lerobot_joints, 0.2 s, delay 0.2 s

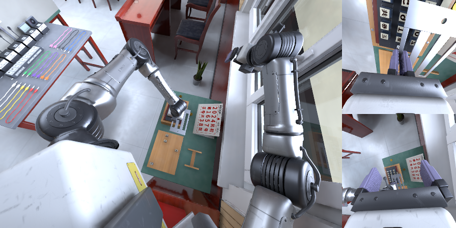R joints 79 -12 -59 57 56 -76 28, 633 205 517, 35 45 -82, 57 -80 -19, 94. L joints 70 48 -121 111 60 -61 -63, 355 265 134, -8 9 -99, 66 -74 -12, 8. Torso joints 512. Base. Head 57 68. Camera 191 48 876, 20 31 -93, 84 -54 0
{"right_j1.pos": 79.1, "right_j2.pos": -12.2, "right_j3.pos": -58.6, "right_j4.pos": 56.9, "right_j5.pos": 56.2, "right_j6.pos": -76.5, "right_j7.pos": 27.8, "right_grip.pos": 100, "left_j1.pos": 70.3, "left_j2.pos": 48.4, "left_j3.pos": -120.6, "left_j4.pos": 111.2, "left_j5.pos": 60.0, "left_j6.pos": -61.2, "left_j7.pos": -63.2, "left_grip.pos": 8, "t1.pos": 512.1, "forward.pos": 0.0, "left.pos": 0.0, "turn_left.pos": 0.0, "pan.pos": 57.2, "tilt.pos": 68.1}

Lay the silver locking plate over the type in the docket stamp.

{"right_j1.pos": 79.1, "right_j2.pos": -12.2, "right_j3.pos": -58.6, "right_j4.pos": 56.8, "right_j5.pos": 56.3, "right_j6.pos": -76.5, "right_j7.pos": 27.8, "right_grip.pos": 100, "left_j1.pos": 72.9, "left_j2.pos": 56.2, "left_j3.pos": -121.5, "left_j4.pos": 104.8, "left_j5.pos": 66.5, "left_j6.pos": -59.1, "left_j7.pos": -78.9, "left_grip.pos": 0, "t1.pos": 512.1, "forward.pos": -0.1, "left.pos": -0.1, "turn_left.pos": 0.0, "pan.pos": 57.2, "tilt.pos": 68.1}
